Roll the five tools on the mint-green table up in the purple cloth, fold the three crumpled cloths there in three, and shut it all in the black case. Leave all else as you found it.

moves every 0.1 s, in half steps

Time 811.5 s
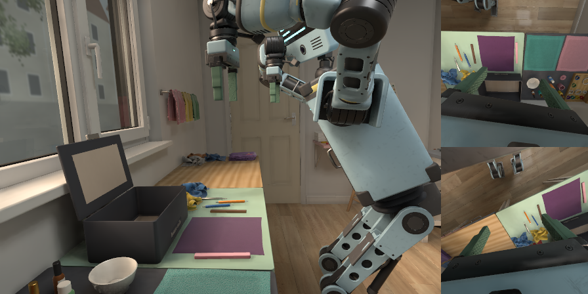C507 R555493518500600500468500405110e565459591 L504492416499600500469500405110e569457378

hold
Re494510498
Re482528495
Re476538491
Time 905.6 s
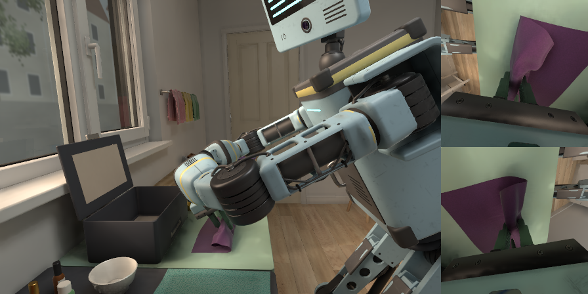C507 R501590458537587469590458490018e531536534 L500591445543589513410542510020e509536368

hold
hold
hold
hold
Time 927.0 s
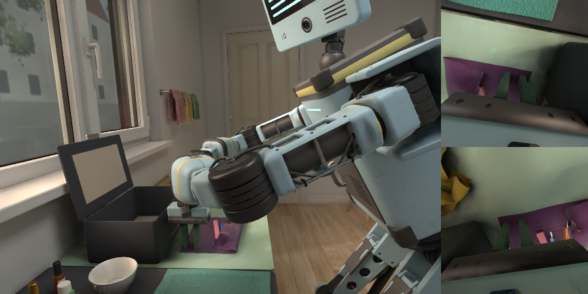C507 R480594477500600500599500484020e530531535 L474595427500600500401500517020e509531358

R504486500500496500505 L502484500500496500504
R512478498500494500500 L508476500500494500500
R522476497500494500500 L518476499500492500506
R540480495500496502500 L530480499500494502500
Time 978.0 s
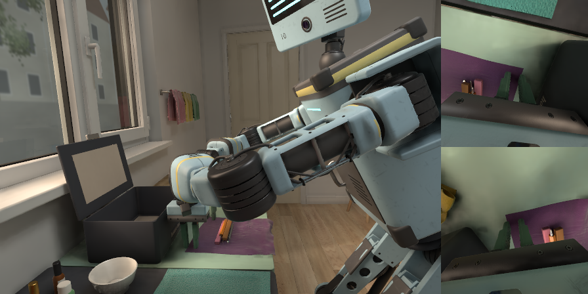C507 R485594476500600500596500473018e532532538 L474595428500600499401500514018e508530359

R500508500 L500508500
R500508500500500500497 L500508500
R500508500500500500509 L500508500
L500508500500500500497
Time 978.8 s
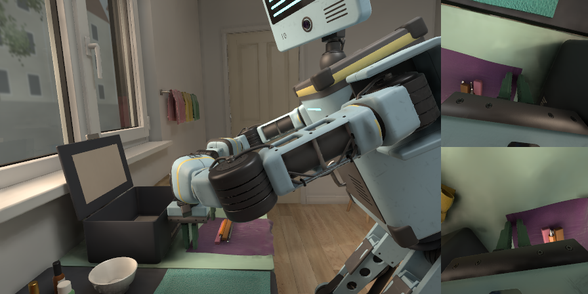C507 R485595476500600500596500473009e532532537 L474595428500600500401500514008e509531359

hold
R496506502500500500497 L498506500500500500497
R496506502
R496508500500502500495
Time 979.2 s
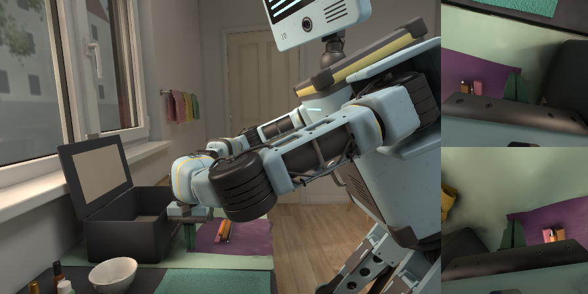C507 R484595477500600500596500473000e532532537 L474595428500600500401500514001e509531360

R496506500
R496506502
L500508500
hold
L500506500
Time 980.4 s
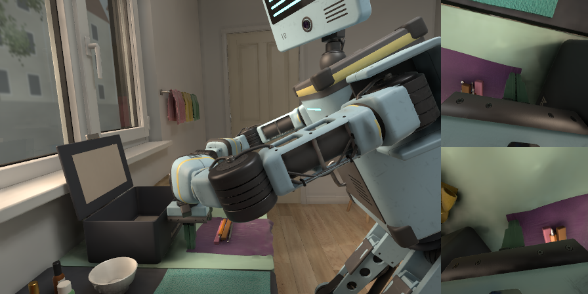C507 R484595476500600500596500472001e531532537 L474595428500600500401500514001e509531360

R500500500502498500509 L500498498500502498510
R502496500 L500494498
R502494500500500500523 L502492500502500500516
R508496500 L508496500
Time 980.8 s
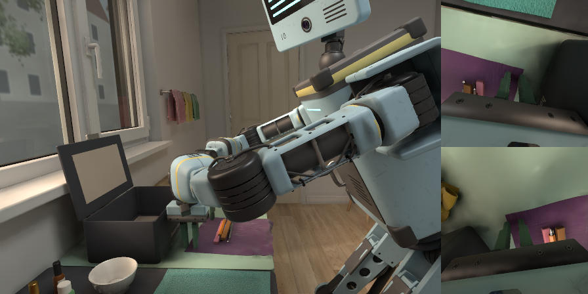C507 R484594476500600501596500473017e531532537 L474595428500600500401500515018e508531359

R514500499500500500508 L514500499500500500507
R512502498 L512502500
R508502500 L508502500
R504502500 L504502500
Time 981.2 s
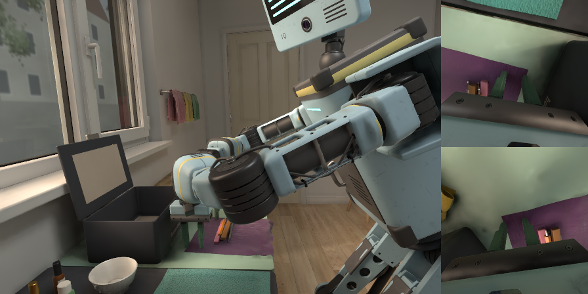C507 R486594476500600500596500473032e532532538 L476594427500600500401500515032e509531358

hold
hold
R500502500 L502502502
R500504500 L502506502
R500506500 L500508500
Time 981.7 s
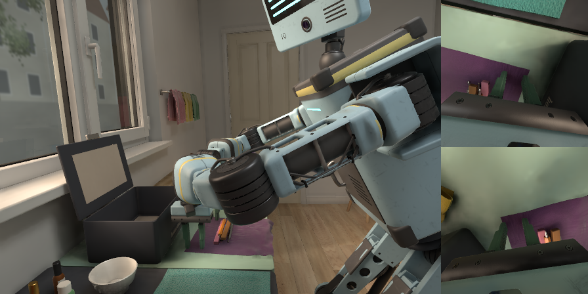C507 R486595476500600500596500473032e532532538 L477595428500600500401500515032e509531358

R500508500 L500508500
R500508500 L500508500
hold
R500508500500500498492 L500508500500500498493
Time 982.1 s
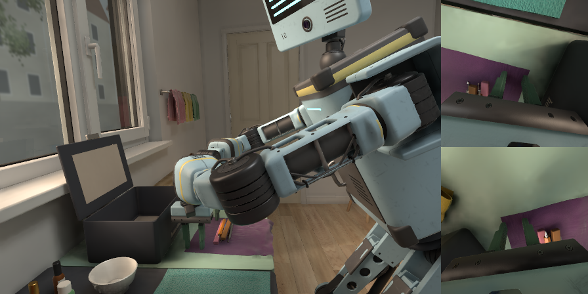C507 R486595476500600500596500473032e532532538 L476595428500600500401500515032e509532358

R498508500
R496508500500500500490 L500508500500500500490
R494508500
R494506500500500500494 L502506498500500498493
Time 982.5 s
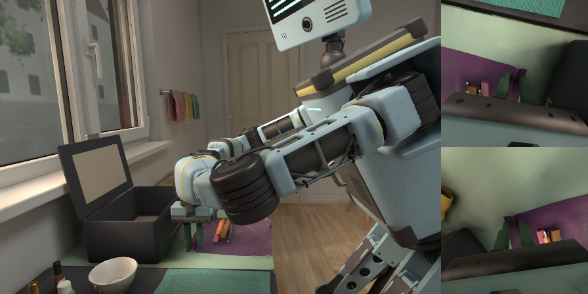C507 R486595476500600500596500473015e532532538 L476595428500600500401500515015e509532358

R494506502
R494506502500500500496 L500508500500500498496
R494506502
R494506502500500500497 L502508498500500500497
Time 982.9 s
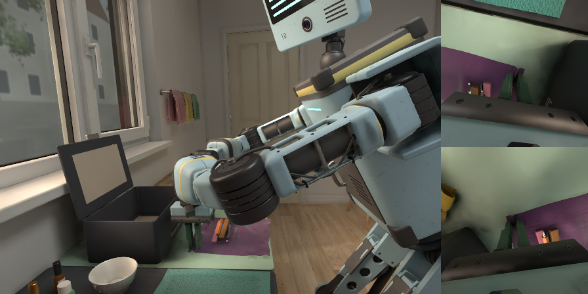C507 R485595476500600500596500473005e532532537 L476595428500600500401500515005e509532358

R494506502
R494508502502500500495 L500506498500500498495
R494506502
R494506502 L500508500
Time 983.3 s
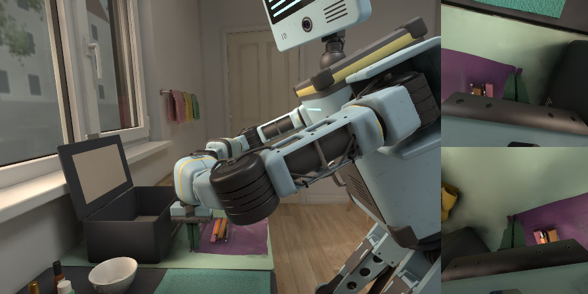C507 R484595477500600500596500473002e531532537 L476595428500600500401500515002e509532358

hold
hold
R500508500
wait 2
R496504502500496502500 L500504500500500502500
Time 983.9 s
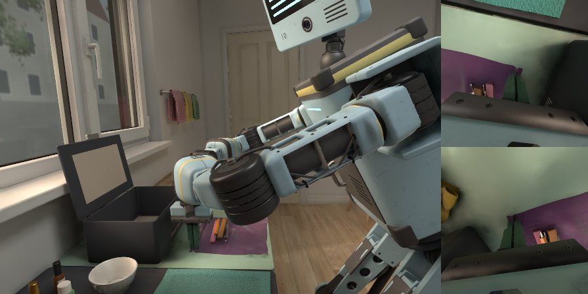C507 R483595476499600501596501473002e531532536 L476595428500600500401500515002e509532358

R492500502500494504500 L500498500500500506500
R490494502500492508500 L502492500500500510500
R494486500500490510500 L504484498500500512500
R502482500500490512500 L508480498502498512500
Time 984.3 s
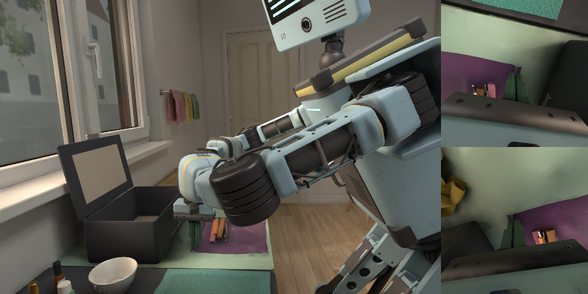C507 R482593477493600500598507480002e531531538 L477593427493600501401493515002e509531356

R508480498502490512500 L512480498502498512500
R512482498503492514500 L514484497501498514500
R512486500503492514500 L514488495501498514500
R514490499503494514500 L516490497501498514500
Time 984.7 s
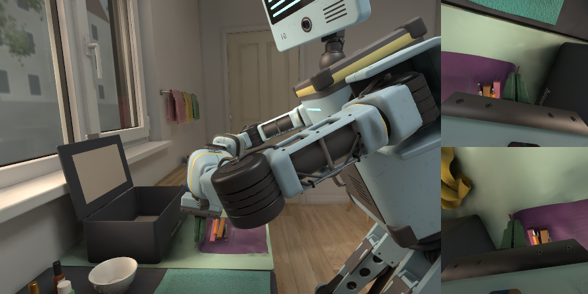C507 R484589476483599502598517486002e533530541 L480590427483598502402482513002e510530352

R516490497503496516500 L518490497503498514500
R520490495503498516500 L520492495503498516500
R520492497503498516500 L520494495503498516500
R520496497503498516500 L520496497501500516500
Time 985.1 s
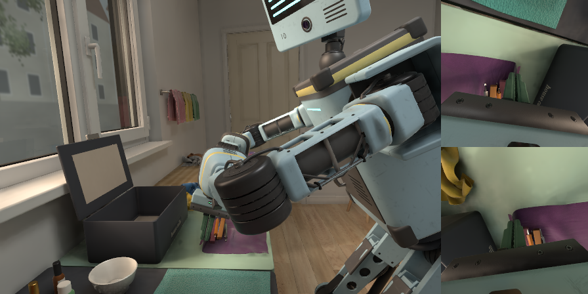C507 R488587476473596503595527488002e535530544 L483588426472596503405472512002e512531348

R520498497503498516500 L518498497501500516500
R520500497503498516500 L520500497503500516500
R520500497501500516500 L520500497503500516500
R520500497501500516500 L520502495501500518500
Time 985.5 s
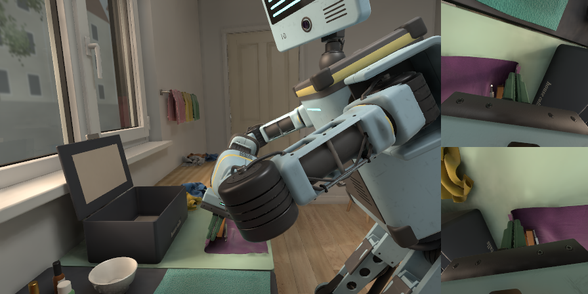C507 R493587475460592504591540489002e537532546 L488587426460591505409459511002e513533346

R520500497503500516500 L518502495501500518500
R518502495503500518500 L518504497503500516500
R518504495503500518500e504508502 L518504499503500516500e504508498
R516506497501500516500 L516506499503500516500
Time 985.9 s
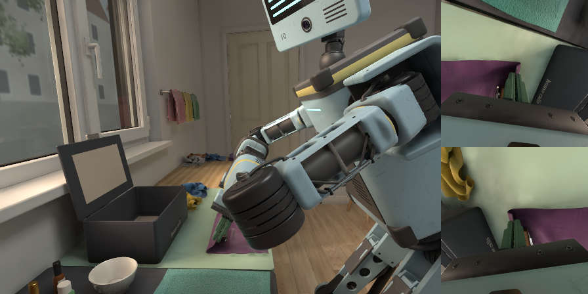C507 R496587474450586506586550490002e539534547 L492588425450586506414449510002e515535345

R514506499500500512500 L514506499501500514500
R510506500500500508500 L510506498500500508500
R506504500500500506500 L506504500500500506500
R504502500
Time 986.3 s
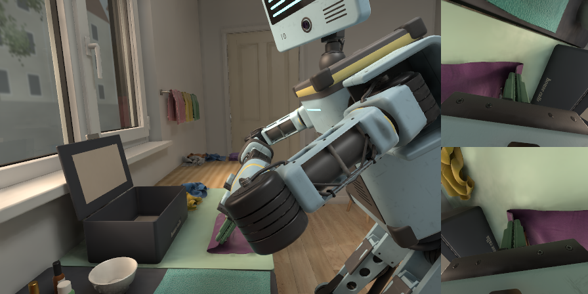C507 R498588474444583506582556490002e540536547 L494589425443582506418443510002e516537345

L502500500
hold
L500500500
hold
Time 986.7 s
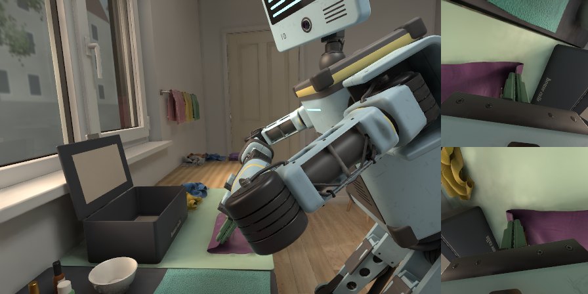C507 R499589474444582506582557490002e540536547 L494589425443582506419443510002e516537345

hold
R500500500500500502510 L500500500502500500510
R500498500
R502498498502500500500 L502498500
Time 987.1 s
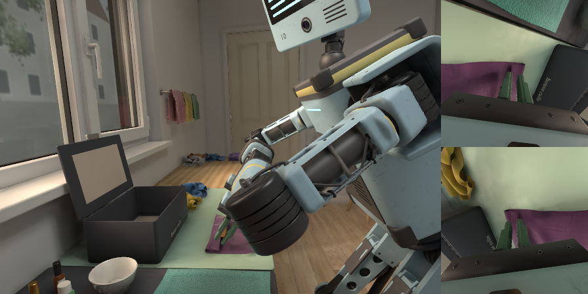C507 R499588474443582506581557490012e540536547 L494589425443582507419443509012e516537344

R502496498502500500500 L502496500
hold
hold
hold
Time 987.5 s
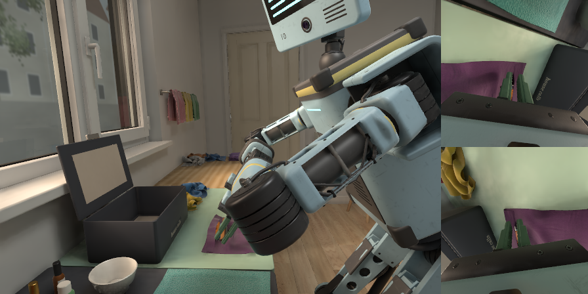C507 R499588474443582507581557491012e540536547 L494589425443582507419443509012e516537344

R500500500500500500503 L500500500500500500503
hold
hold
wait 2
R504494500500500496500 L504492500500500496500
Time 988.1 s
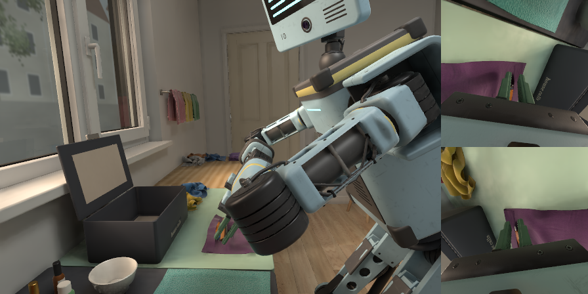C507 R499588474443582507581557491015e540536547 L494589425443582507419443509015e516537344

R508486500500500492500 L506486500500500492500
R506480498498500488500 L506480502498500488500
R504480496497500484497 L504480504497500484497
R498486490495500480500 L499486514499500480500
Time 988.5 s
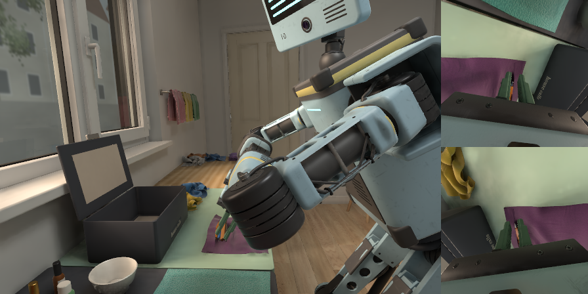C507 R500585474449586506585552490015e538534547 L495585425449586506415448510015e515534345

R487494480493498480500 L491494524503502478500
R473498469491496480500 L479498537505504478500
R461500463489496480500 L470500543505504478497
R463502469491498482500 L471502539505502482500
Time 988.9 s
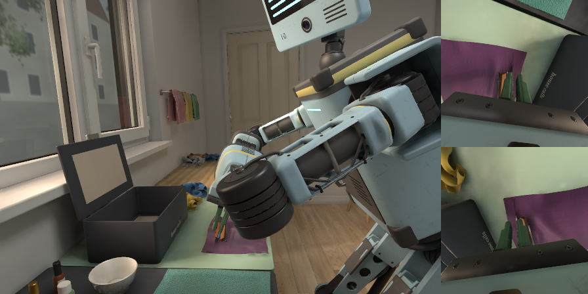C507 R496583469462593500592538489012e535532543 L492584431463593509408463511008e512533350

R471504479493498486496 L477504527503502486500
R479508487494498490500 L483506517502502490500
R486510495496500494500 L488510510502500492500
R492512498498500496500 L492510506502500494500
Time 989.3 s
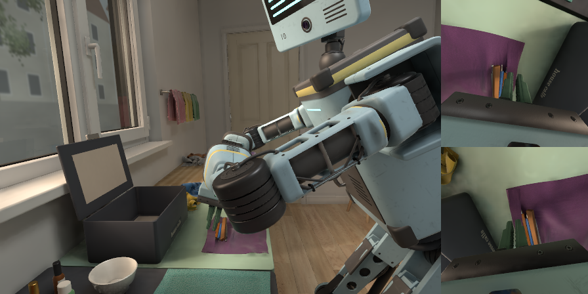C507 R490585465472596495595528489006e533532540 L488586437474596511404473511008e511533354

R496508498 L496508502
R498504500500500498500
hold
hold
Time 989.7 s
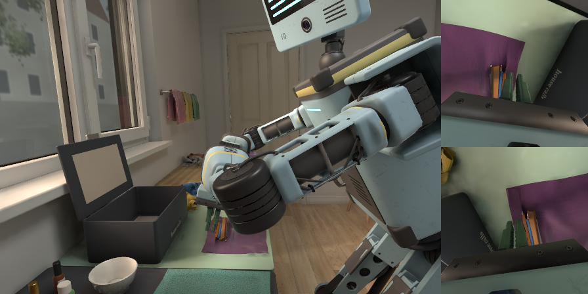C507 R490586464473596495596526489006e533533539 L487587437475596511404474511008e511533354

hold
R508500512502500496500 L503500486498500496500
R517500523502500490500 L509500474496500490500
R525500533503500486500e507486522 L515500461493498486500e501488478
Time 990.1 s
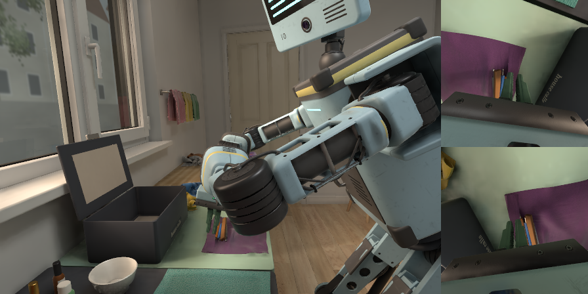C507 R492586468478597495597522489006e534532541 L488587433480597509403479512008e511533352

R529502539505502482500 L518502457489498482500
R527502533505502480500 L517504463489498482500
R521506523505500482500 L515506475491500482500
R516514511503500484500 L513514483495500486500
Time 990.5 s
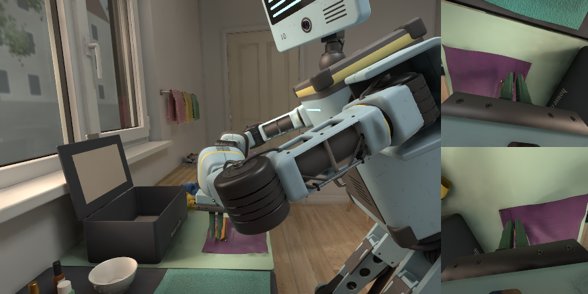C507 R497587474491600499599509489006e535530544 L492588426492600503401492512008e511531349

R514522507501500486500 L512522490498500488500
R510526504502500490500 L508526494498500490500
R506526504502500492500 L506526496498500492500
R504522502500500494500 L504522498498500494500
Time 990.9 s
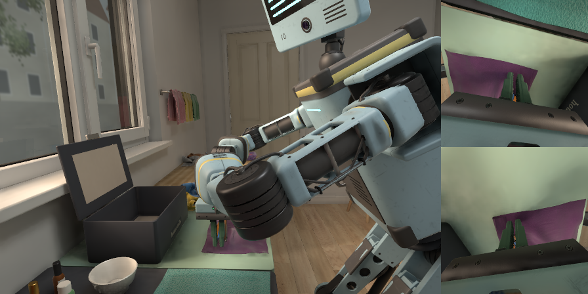C507 R499592475499600500599501489006e535532543 L494593425499600501401499512008e512533349

R502514500 L502514500498500496500
R500508500500500498500 L500506502
L500502500
R500500500
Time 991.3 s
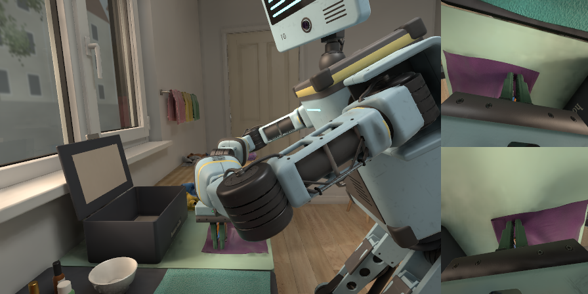C507 R499594475500600500599500489006e535533543 L494595425500600500401500512008e512534350

hold
hold
R496500500 L496500500
R490500500 L490500502
R484500503 L484500503
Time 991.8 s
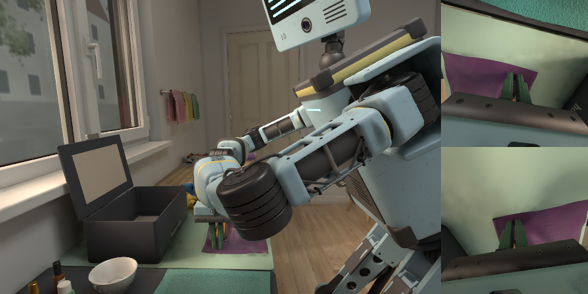C507 R498594475500600500599500489006e535533543 L492595425500600500401500512008e512534350

R480500503 L480500503
R478500503 L478500503
R478498503 L476500503
R476498503500502500500 L476500503
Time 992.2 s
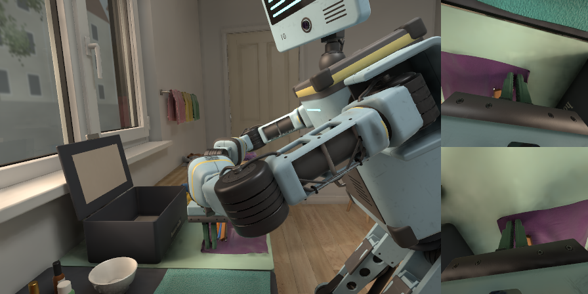C507 R494594475500600500599500489006e534533541 L488595426500600500401500512008e512534352

R476500503 L476500503
R476500503500500502500 L476500503
R476500503 L476500503500500502500
R476500503500500502500 L476500503
